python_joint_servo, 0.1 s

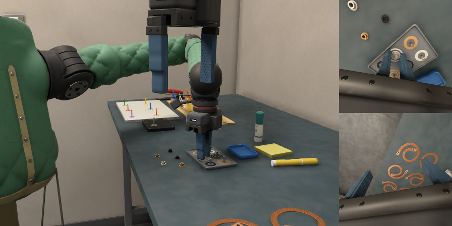R joints 112 26 -86 107 -68 97 -97, 640 48 1074, 0 0 -100, 0 100 0, 110. L joints -43 99 41 141 92 -84 56, 476 384 820, 0 0 -100, 0 100 0, 19. Torso joints 478. Camera 897 -335 1135, -58 78 -24, 80 60 0
right.servo_j([1.947, 0.445, -1.504, 1.862, -1.182, 1.685, -1.689])
right.gripper.move(0.110)
left.servo_j([-0.745, 1.724, 0.712, 2.455, 1.606, -1.458, 0.985])
left.gripper.move(0.019)
torso.move(0.478)

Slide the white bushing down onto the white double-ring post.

left.servo_j([-0.738, 1.723, 0.716, 2.456, 1.613, -1.464, 0.986])
left.gripper.move(0.024)
